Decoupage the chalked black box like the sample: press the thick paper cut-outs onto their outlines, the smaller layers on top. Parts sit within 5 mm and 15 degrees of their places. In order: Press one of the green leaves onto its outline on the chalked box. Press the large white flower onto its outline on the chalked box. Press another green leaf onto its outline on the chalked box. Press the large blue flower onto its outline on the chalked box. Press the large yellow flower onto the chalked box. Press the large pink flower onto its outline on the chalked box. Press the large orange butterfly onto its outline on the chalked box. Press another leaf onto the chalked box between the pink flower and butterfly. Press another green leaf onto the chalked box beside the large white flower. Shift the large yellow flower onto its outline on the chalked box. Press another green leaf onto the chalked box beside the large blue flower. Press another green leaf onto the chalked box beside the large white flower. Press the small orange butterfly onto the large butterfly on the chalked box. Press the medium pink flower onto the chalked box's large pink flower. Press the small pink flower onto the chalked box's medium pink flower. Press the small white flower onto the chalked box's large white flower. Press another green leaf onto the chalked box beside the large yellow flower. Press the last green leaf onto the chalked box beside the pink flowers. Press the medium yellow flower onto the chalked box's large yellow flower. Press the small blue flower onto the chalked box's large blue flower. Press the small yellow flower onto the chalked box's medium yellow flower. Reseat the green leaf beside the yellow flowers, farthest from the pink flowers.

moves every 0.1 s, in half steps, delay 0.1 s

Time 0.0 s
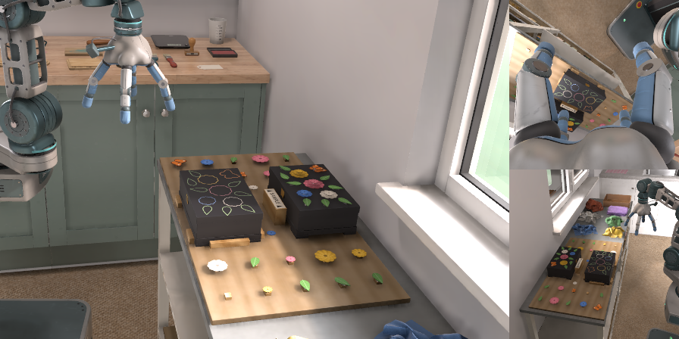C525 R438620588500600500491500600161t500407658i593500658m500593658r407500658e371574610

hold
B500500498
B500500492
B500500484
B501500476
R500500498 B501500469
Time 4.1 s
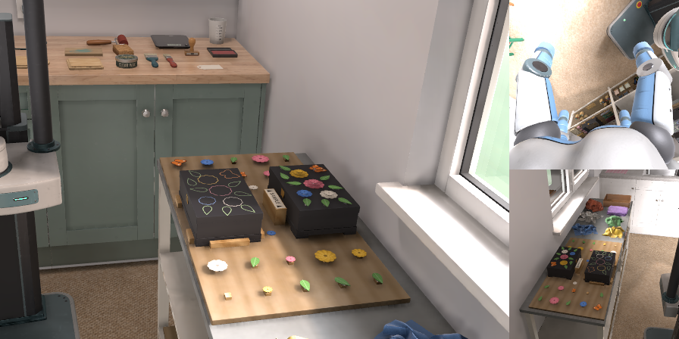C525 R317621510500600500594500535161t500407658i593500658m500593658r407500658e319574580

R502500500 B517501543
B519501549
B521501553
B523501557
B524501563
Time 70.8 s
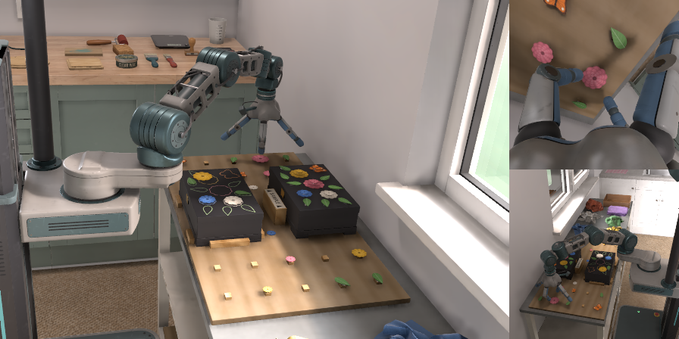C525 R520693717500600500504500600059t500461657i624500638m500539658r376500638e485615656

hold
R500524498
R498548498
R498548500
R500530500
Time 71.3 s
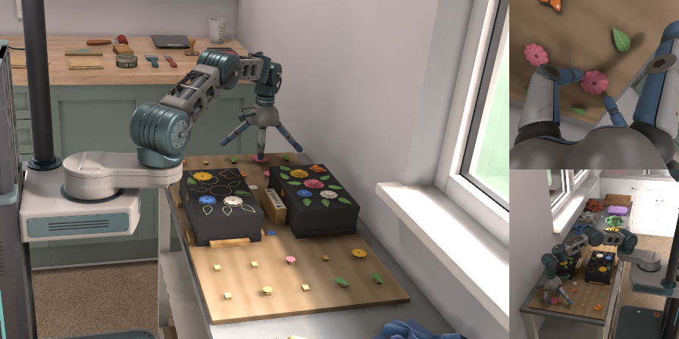C525 R520700717500600500504500600059t500461657i624500638m500539658r376500638e485616656

R502514500e502512498
hold
hold
Rt500505500m500494500
hold
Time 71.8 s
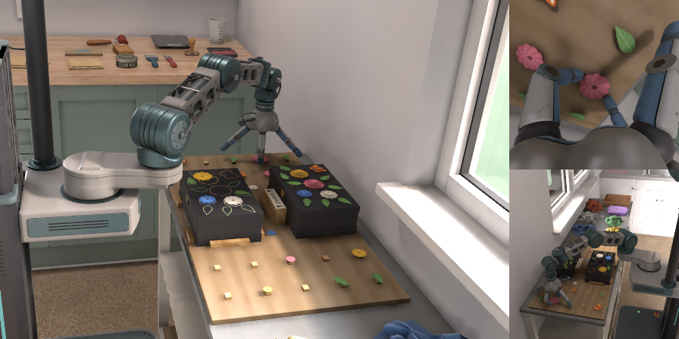C525 R520702717500600500504500600059t500461657i624500638m500539658r376500638e485619656

Rm500494500
Rt500505500m500494500
Rt500505500m500494500
Rt500501500m500498499
Rt500504499i499500501m500492498r501500501
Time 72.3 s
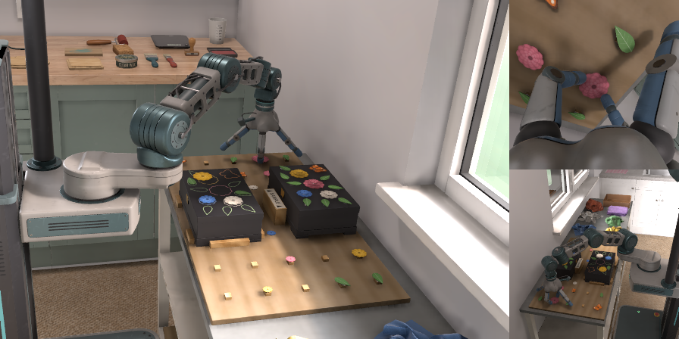C525 R520702717500600500504500600043t500469657i624500638m500531658r376500638e485619656

Rt500506498i496500504m500489496r505500504
Rt500507498i493500506m500488496r507500506
Ri493500506r507500506
Ri493500506r507500505
Ri493500505r507500505
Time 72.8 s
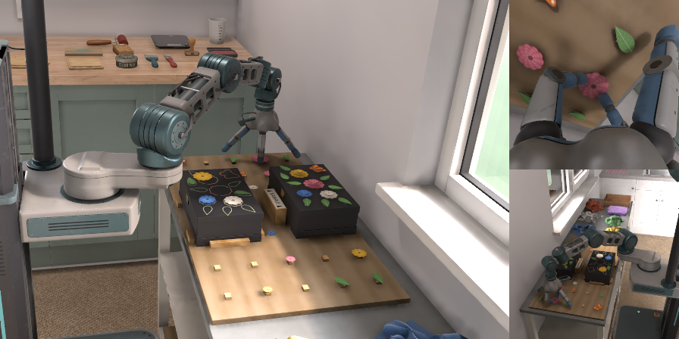C525 R520702717500600500504500600035t500472656i617500644m500526656r383500644e485619656

Ri493500505r507500505
R500498498r507500505
R500482498i494500504r507500505
R497462496i494500504r507500504
R492440479
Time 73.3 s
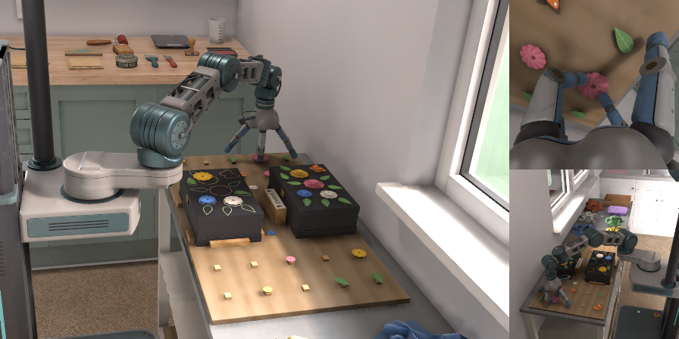C525 R520700717500600500504500600035t500472657i609500650m500525656r393500651e485618656

R487428458
R482430430t500505498r504500502
R475442413r505500502
R471452401
R470462396i501500499r504500502e471448401
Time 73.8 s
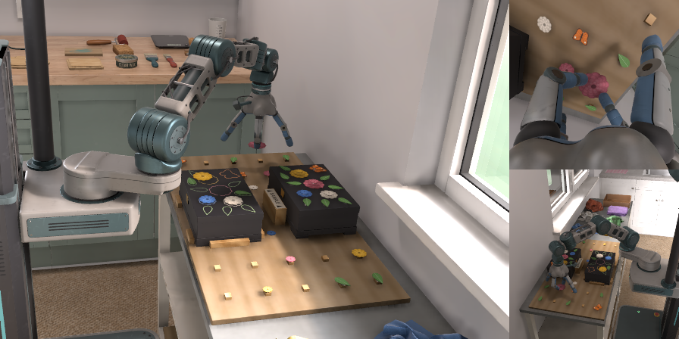C525 R515683701501600501504499600035t500472656i605500653m500525656r400500654e481604642

R470470394e469456402
R470476392
R470482392i497500501
R470488392
R469494390i495500502
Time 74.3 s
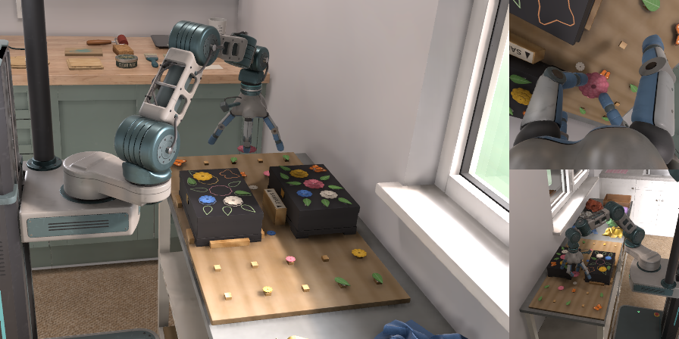C525 R507676672501600501504499600035t500472656i604500653m500525656r403500656e472590615

R467498390i495500503
R468500392
R470502392
R470504392
R470504392
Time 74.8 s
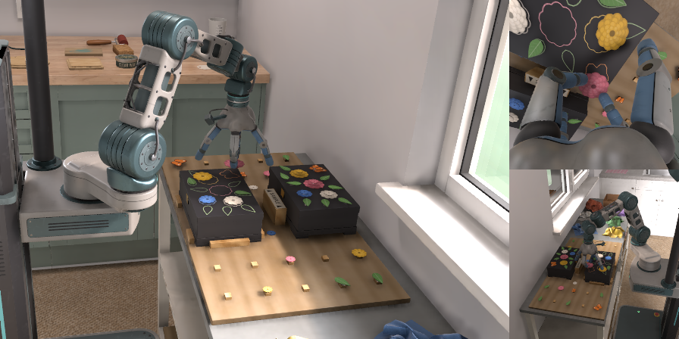C525 R498676643501600501504499600035t500472656i599500656m500525656r403500656e460581592

R471504401
R476506417i501500499
R483508438498502500500
R489506457
R492504477i498500500
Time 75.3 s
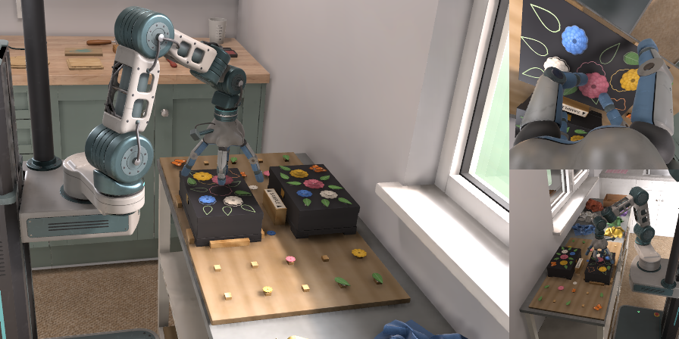C525 R492678621501600501505499600035t500472656i599500655m500525656r403500656e448577576

R496504490
R499504496
hold
hold
hold
R501510504
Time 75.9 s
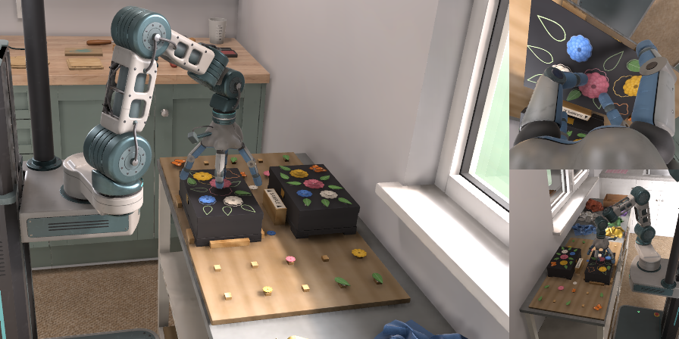C525 R491678619500600500505500600035t500472656i597500656m500525656r403500656e447577575

R503522504
R503524504500500502500
R500518502
R500510500
hold
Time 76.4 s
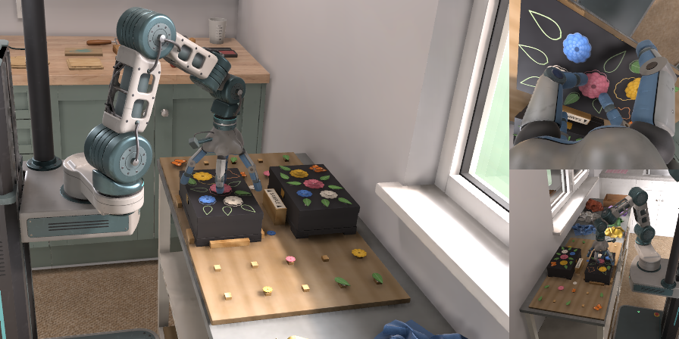C525 R492683619499600500505500600035t500472656i597500656m500525656r403500656e449577577

hold
R500502500
hold
hold
hold
hold
R500504500
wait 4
Rt500503499i501500500m500495498
Rt500501500i504500499m500497499r497500498
Ri507500497m500498499r493500497
Rt500500501i508500496m500499499r492500496
Ri510500494m500501500r489500494
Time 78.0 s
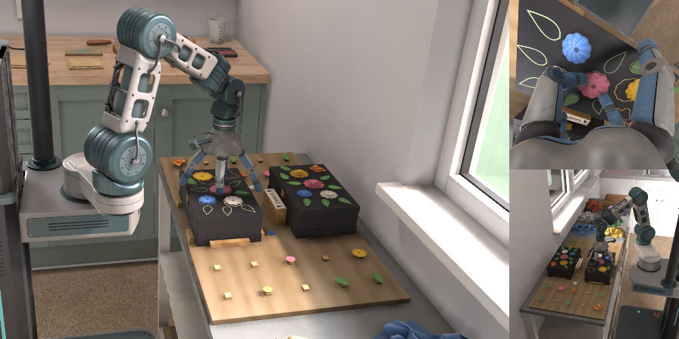C525 R492683619500600500505500600035t500472656i600500655m500525656r400500655e450577577

Rt500496501i516500490m500505501r487500491
Rt500494501i517500488m500507501r483500487
R500506502i515500489m500508501
Rt500493501m500508501r491500493
Rt500490502m500507501
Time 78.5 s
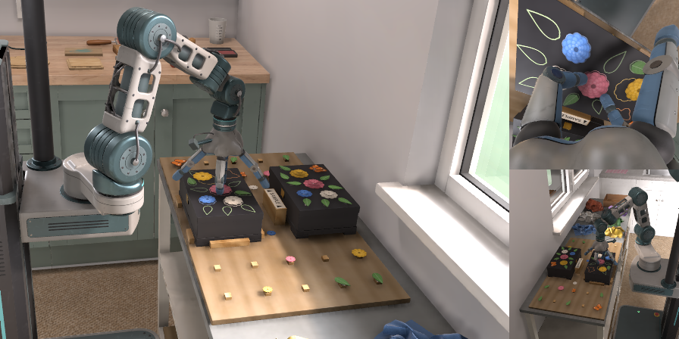C525 R492683619500600500505500600041t500471656i620500642m500531657r381500642e450577577

R500504498500500500500t500489502m500504501r497500498
Rt500489502m500502500
Rt500492501
Rm500503500
hold
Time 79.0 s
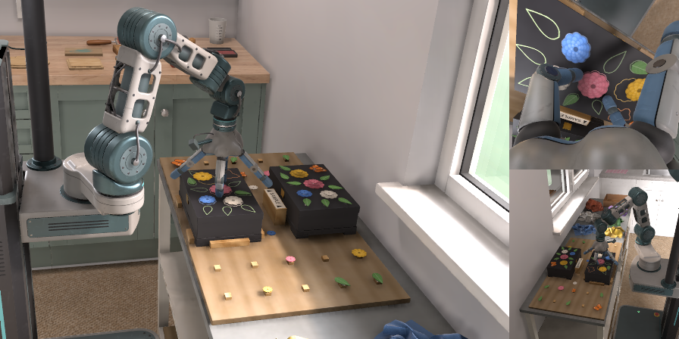C525 R492683620500600500505500600057t500460658i624500638m500536657r376500638e450577577

R500502498
R499494496t500499500m500502500
R498486490
R500484474498500500500t500502500
R499490458496500501500t500503500
R499498456496500501500
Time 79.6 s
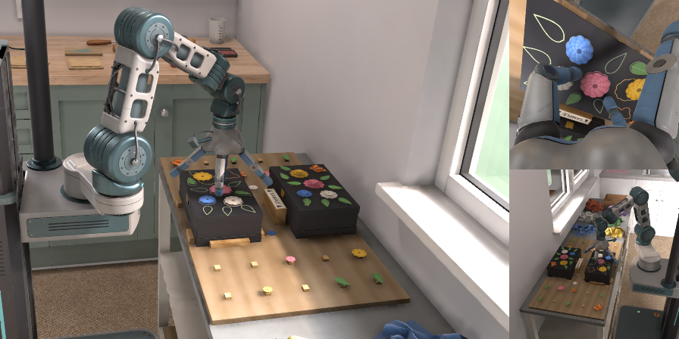C525 R491681617500600499505501600062t500458658i624500638m500539657r376500638e448577575

R498504464496500501500
R499510480
R501514494
hold
Rm500500501
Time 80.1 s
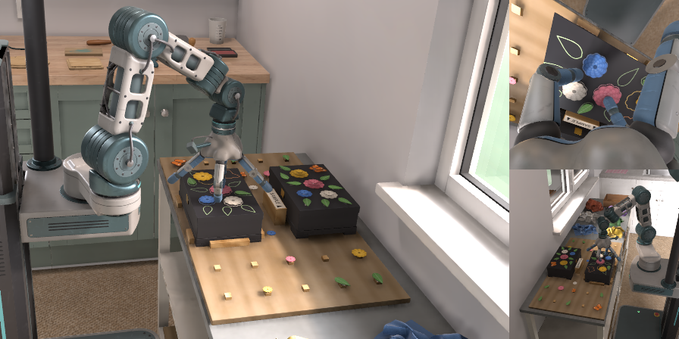C525 R491682609499600497505503600059t500461658i624500638m500539657r376500638e446576573

hold
hold
R499490504498502500500
R494476513498506500500t500505500m500496501
R481474546498518498500m500495500
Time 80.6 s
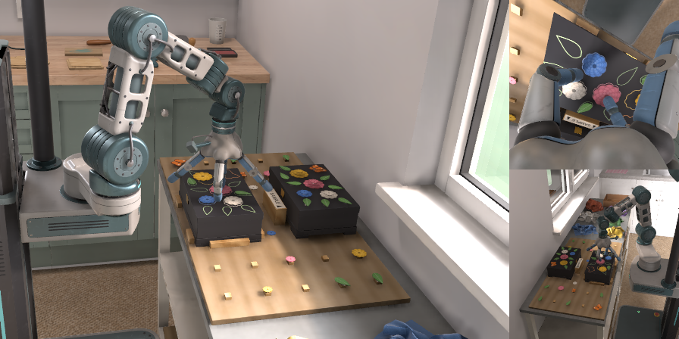C525 R491681610499600497506503600059t500461658i624500638m500539658r376500638e446576572

R470482576498532498500t500505500m500494500e502506526
R462490598500546498500t500505500m500494500
R455494605502556500500t500504499m500495498r501500501
R456496611502566500500t500503500m500497500r501500500
R456498613502572500500t500504499i499500501m500493498r501500501
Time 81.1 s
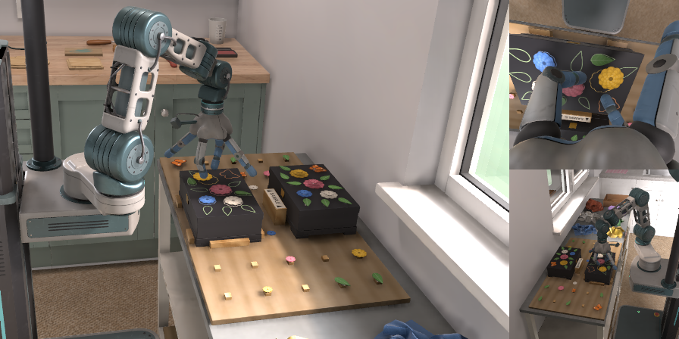C525 R482677632500600497543503590042t500469657i624500638m500530657r376500638e447577579

R454498611502576498500t500499500i500500499m500501500r499500499
R454500609502580498500t500499500m500501500r499500499
R456506611504582499500t500499501i501500499e508526574
R456510611504580499500m500501501e505532576
R457516609504578499500
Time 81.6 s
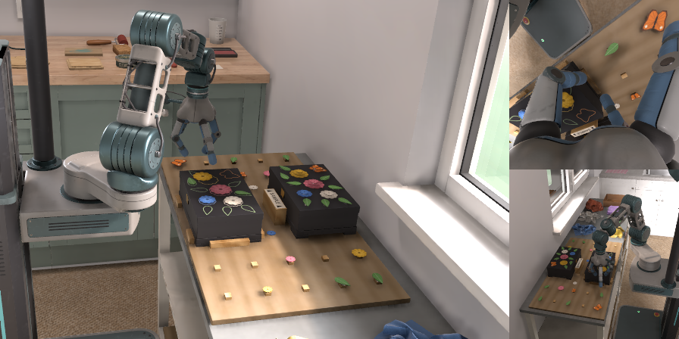C525 R470677662500600498592501538041t500470658i624500638m500530657r376500638e452582598

R457522609504576499500
R459528606504570499500
R458532602504562499500
R465540591502550500500
R474544573502536500500
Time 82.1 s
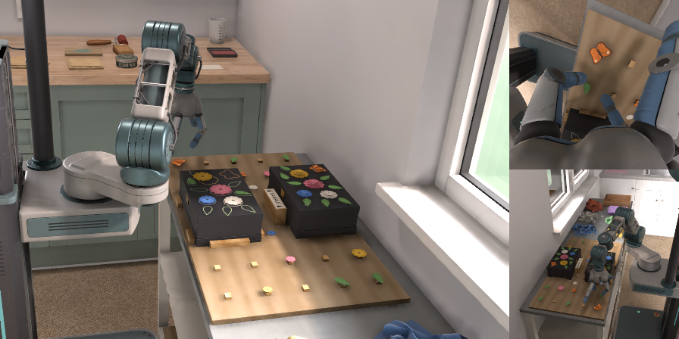C525 R458684691500600499597500476041t500470658i624500638m500530658r376500638e453592622

R483540545502522500500
R492532524504510499500
R500522510
R501512504
R502504500500500500500
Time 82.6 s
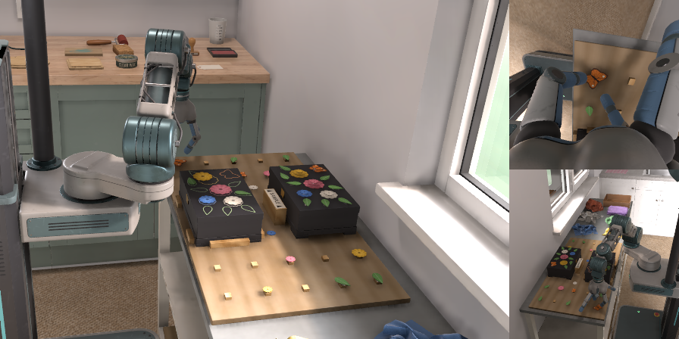C525 R455693700500600500593500463041t500470658i624500638m500530658r376500638e453599633

hold
R502500500
hold
R500504500
R500526498500496502500e500518502
R502546498500494502500
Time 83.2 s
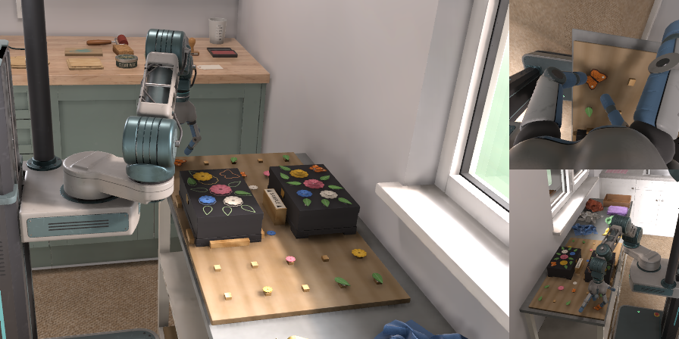C525 R455694700500600500593500463041t500470658i624500638m500530658r376500638e453600634

R502544498
R500530500502498500500
R500516500
hold
hold
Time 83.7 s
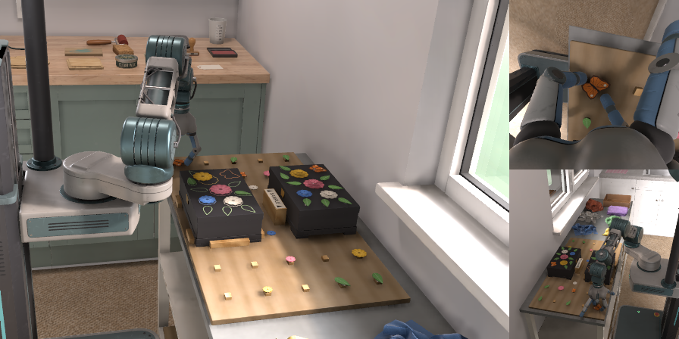C525 R455703699500600500594501466041t500470658i624500638m500530658r376500638e453604635

Rt500506500m500495500
hold
Rt500506500m500495500
Rt500506500m500495500
Rt500502499m500498499
Rt500504498i497500502m500494498r502500502
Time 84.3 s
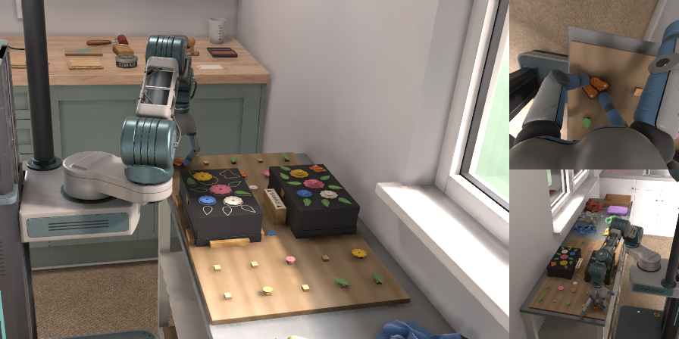C525 R455702699500600501594501466031t500476658i624500638m500526658r376500638e453604635

Rt500504497i493500506m500492496r506500505
Rt500505498m500492497r507500506
Ri493500505r507500505
Ri493500505r507500505
Ri493500505r507500505
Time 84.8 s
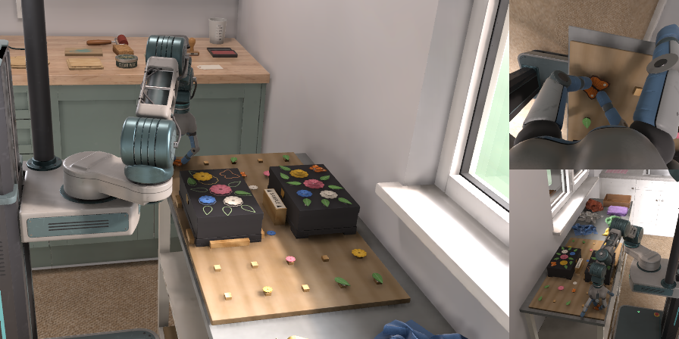C525 R455702699500600501594501466019t500481656i618500643m500519655r382500643e453604635

R500498500i494500504m500498499r506500504
R500482500t500501500i494500504r505500504
R504460497500496500500i495500503r505500503
R511438484500486500500i496500503m500499500r504500503
R523424470500474500500r503500502
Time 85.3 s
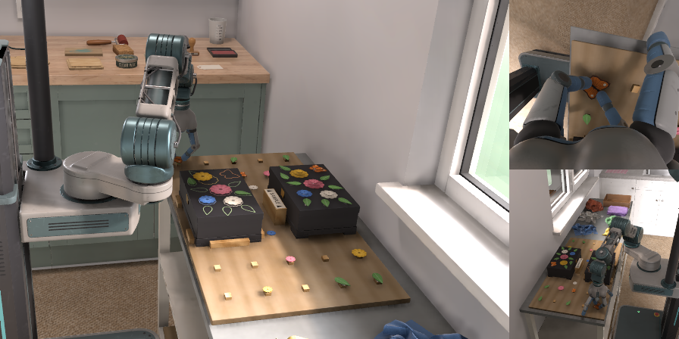C525 R455698699500600501594501467019t500481656i609500649m500519655r390500649e453602634

R540422447500462500500i499500501
R555428428498452500500t500500499
R565444414498446500500i501500499r499500500
R570458407500442500500
R573474403500440500500
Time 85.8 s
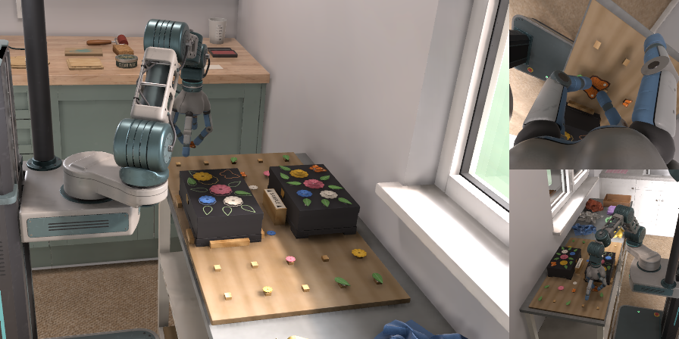C525 R467680684499600501600501503019t500481656i607500651m500519656r393500651e455590617

R575486402498440498500t500500501i501500499r499500499e502482429
R575498402498444498500r498500498
R571504403498448500500
R565506414498460500500i501500500r500500499
R555508428500472500500
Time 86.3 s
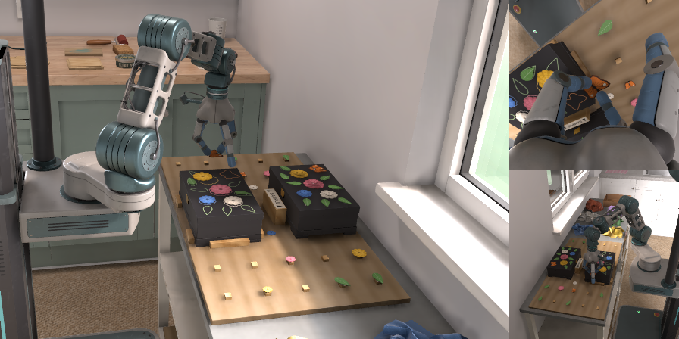C525 R486676658499600501585500553019t500481656i608500650m500519656r391500649e457584598

R540508449500484498500
R527508465498492498500
R515506481r499500500
R507506491
hold
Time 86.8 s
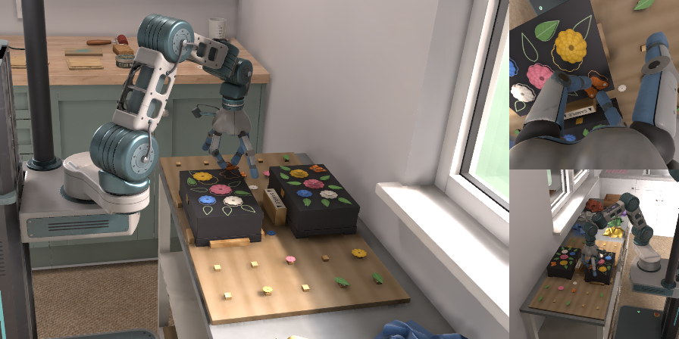C525 R496678645499600500576500565019t500481656i609500650m500519656r391500649e458583591

hold
hold
R498510502
R498520502
R498522502
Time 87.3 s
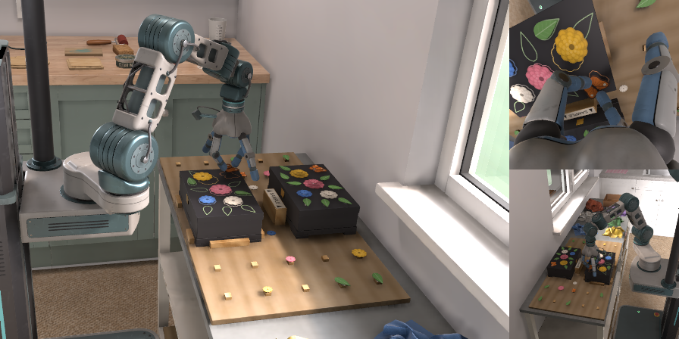C525 R496680645500600500576500565019t500481656i609500650m500519656r390500649e458583592

R498518502
R500510500
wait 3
R500502500
R500504500
hold
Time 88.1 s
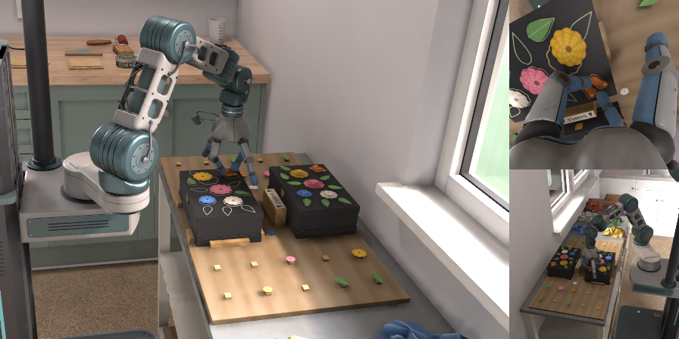C525 R496683645500600500576500565019t500481656i609500650m500519656r391500649e459584593

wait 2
Rt500499500i501500499m500501500
Ri503500498m500502500r498500499
Ri504500497m500502501r496500498
Rt500498501i505500497m500503501r495500497
Ri505500497r496500497
Ri504500497r497500497
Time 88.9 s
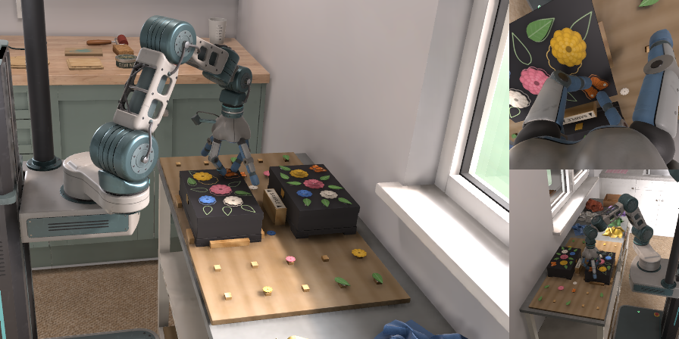C525 R496683645500600500576500565020t500481656i613500647m500520655r386500647e459584593

Rt500497501i504500497m500503501r496500496
Rt500494502i506500495m500506502r493500494
Rt500492502i508500493m500507502r492500493
Rt500492502m500507502r494500495
Rt500491502
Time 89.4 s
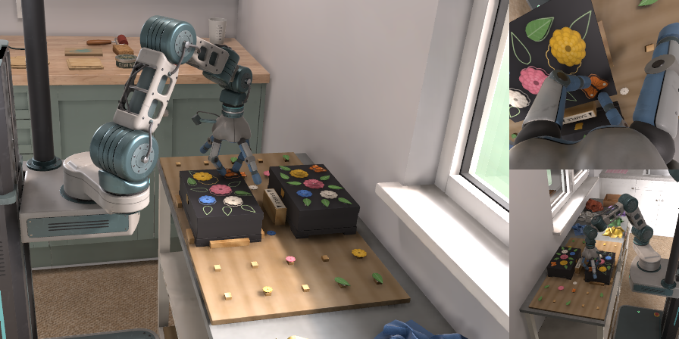C525 R496683645500600500576500565028t500478656i622500640m500525657r379500640e459584593

Rt500494501
R500502500
Rt500494500m500505500
Rt500494500m500506500
hold
Rm500505501
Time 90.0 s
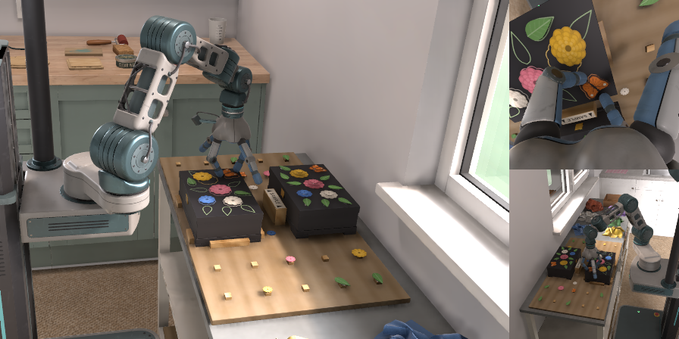C525 R496683645500600500576500565041t500469657i624500638m500528657r376500638e459584593

R500500500t500499500i499500501m500500501r501500501
R502494502t500501500i498500502m500499500r502500502
R505486503502500498500i497500503m500498500
R514484512t500502500r502500502
R524490520504500497500r502500502
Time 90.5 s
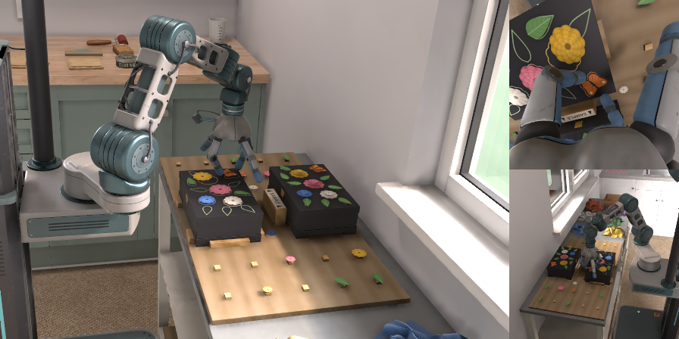C525 R497682645501600501576499565043t500468657i622500640m500530657r378500640e459584593

R526500522504500497500i502500498r499500499
R521506517i502500498r499500499
R512510508502500498500r498500498
R505512503r500500501
R500508500t500501500i501500499m500501500r498500499
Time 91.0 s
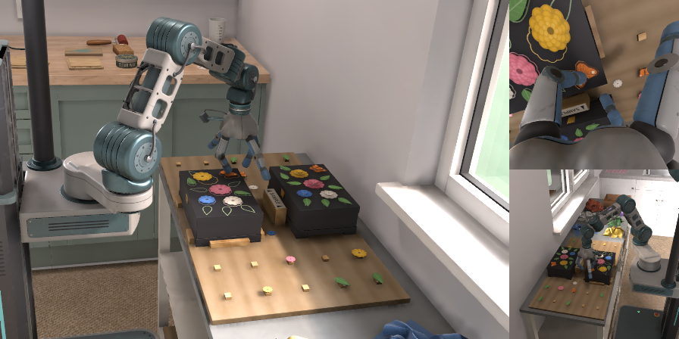C525 R502682650502600502576497565041t500469657i623500639m500529657r377500639e462585596

Rt500501501
Rt500501501
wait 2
R501490506
R501476516502504498500t500504501m500496501
R498474547500512500500t500505500m500496500e504506522
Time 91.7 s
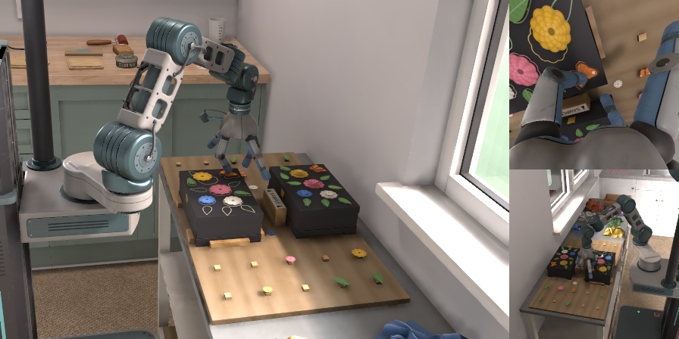C525 R501682650502600502576497565041t500470657i624500638m500530657r376500638e462585596

R495482580500522500500t500506500m500496500e515520550
R494490598500530502500t500505500m500495500e521526563
R495494602500536502500t500502499m500497499
R495498600500538502500t500505498i497500502m500491497r501500501
R495502602500540500500t500503499i501500500m500497499r500500499
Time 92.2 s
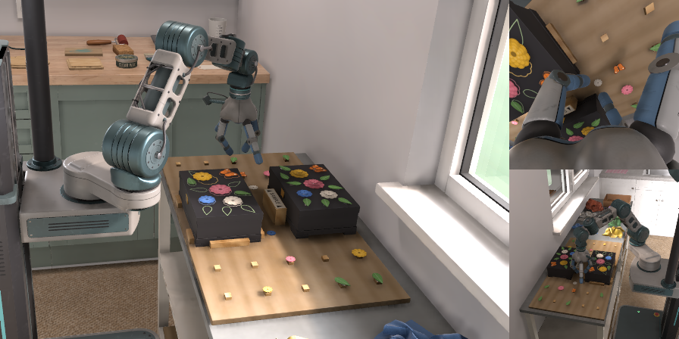C525 R501677670501600502588498547028t500477658i624500638m500524657r376500638e466590609

R495508602500542500500t500507498i497500503m500492497r502500502
R495516600500542502500t500509496i494500505m500488494r506500505
R496526598500540502500t500499500i500500499m500500501r499500500
R496532594500536500500t500494502i503500497m500506503r498500498
R496542582500530500500e510548571
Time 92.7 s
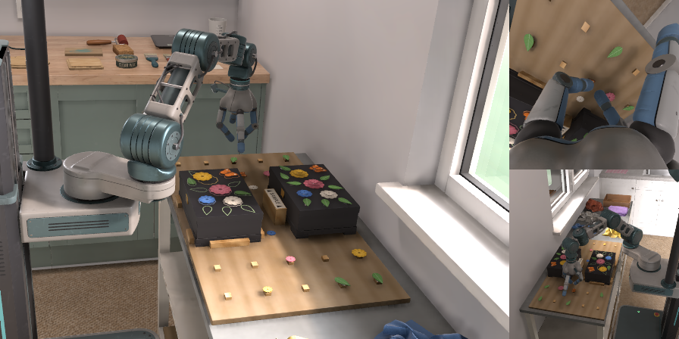C525 R499680697500600500599500510008t500486654i619500642m500513653r380500641e472599632

R497548567502524500500
R499544543502514500500t500499501m500502501
R500536522502506500500
R499524508
R500512502
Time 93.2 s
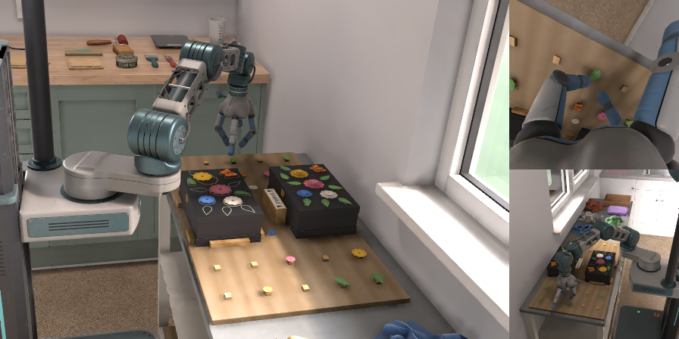C525 R498691712500600500600500491024t500478657i624500638m500521657r376500639e474609647

R500504500
hold
hold
hold
R500524500
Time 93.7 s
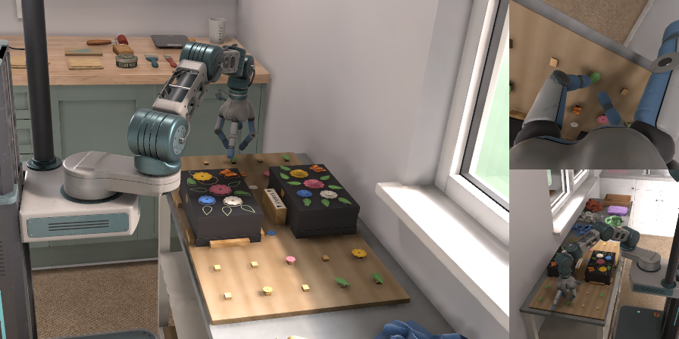C525 R499693713500600500600500491024t500478657i624500638m500522657r376500638e474610647

R500546498
R500548498
R500530500
R498514500
hold
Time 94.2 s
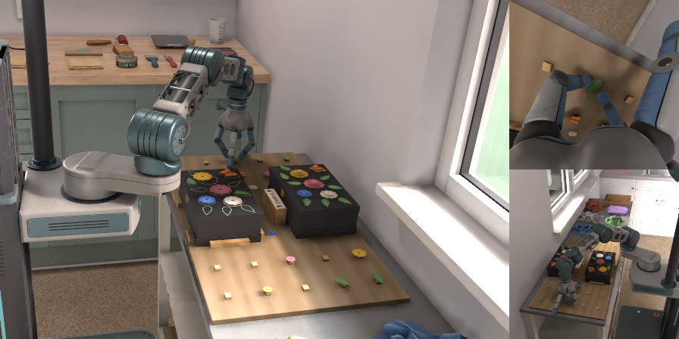C525 R498701712500600500600500491024t500478657i624500638m500522657r376500638e475613648

R500500500
Rt500505500m500496500
hold
Rt500505500m500495500
Rt500505500m500495500
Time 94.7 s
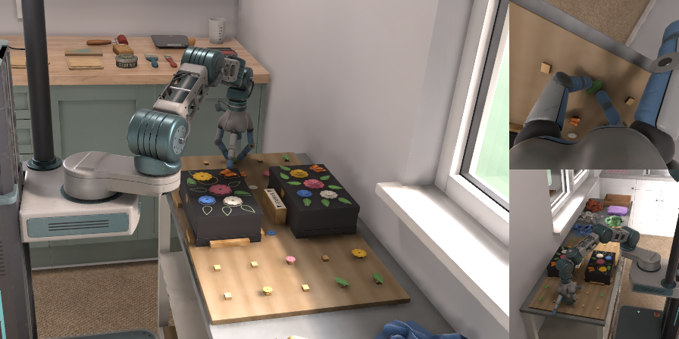C525 R498702712500600500600500491017t500483658i624500638m500519657r376500638e475613648

Rt500505500m500495500
Rt500505500m500495500
Rt500505500m500495500
Rt500505500m500495500
Rt500506500m500495500
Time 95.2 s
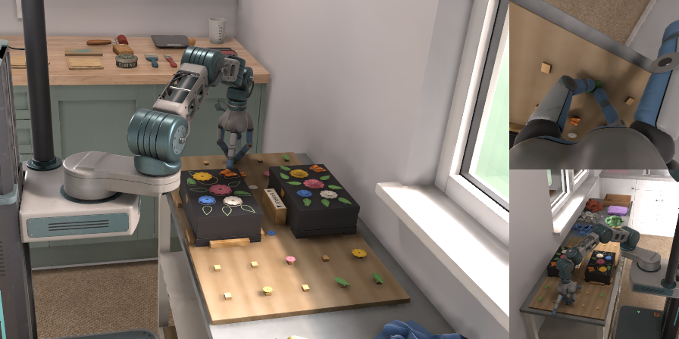C525 R498702712500600500600500491004t500489658i624500638m500512658r376500638e475613648

Rm500495500
Rt500503498i499500501m500496497
Rt500505495i496500504m500491494r503500502
Rt500507495i493500506m500489493r507500506
hold
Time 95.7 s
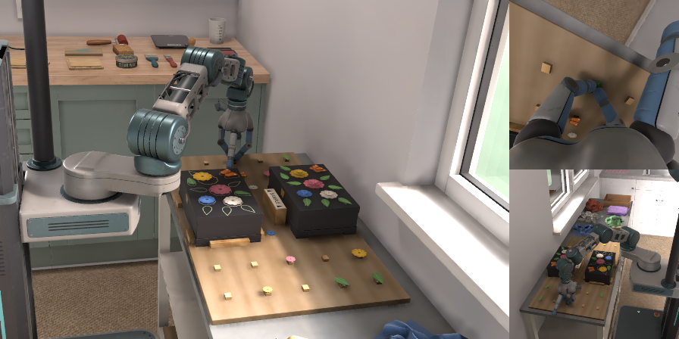C525 R498702713500600500600500491000t500491657i622500640m500511658r378500640e475613648

Ri493500505r507500505
Ri493500505r507500505
Ri493500505r507500505
R500498498i493500505r507500505
R500482498500498500500i493500505r507500505
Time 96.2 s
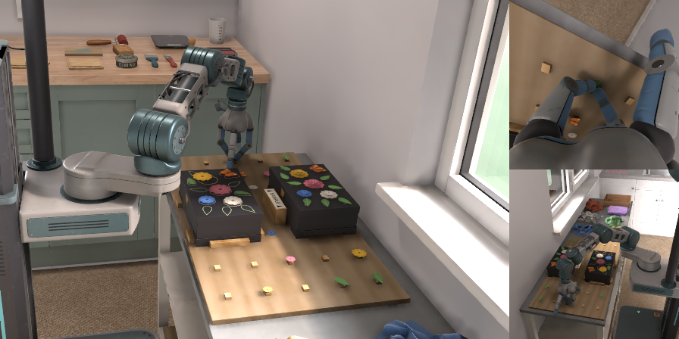C525 R498702713500600500600500491000t500491658i612500647m500511658r388500648e475613648

R501462496500492500500i493500504r507500504
R501440480500474500500i493500504r507500504
R501426457500452500500i493500504r506500503e492460451
R501426431500430500500i493500504r506500503e491454433
R501436413498414500500e484450416
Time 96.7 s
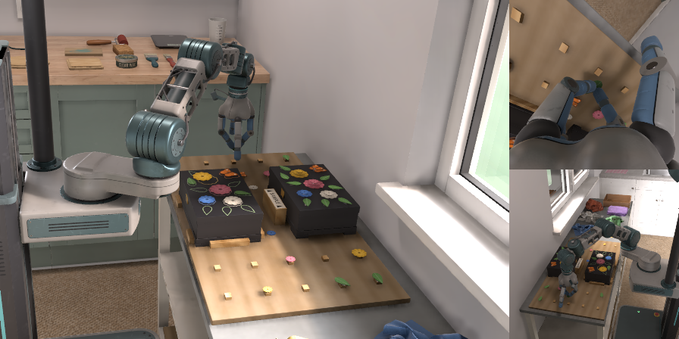C525 R498688706500600501598500518000t500492657i602500654m500511658r398500654e474606642

R502450404498408500500r504500502e486450415
R502464404498406500500e482460416
R502472406498406500500
R500480407498404500500
R501486409498404500500
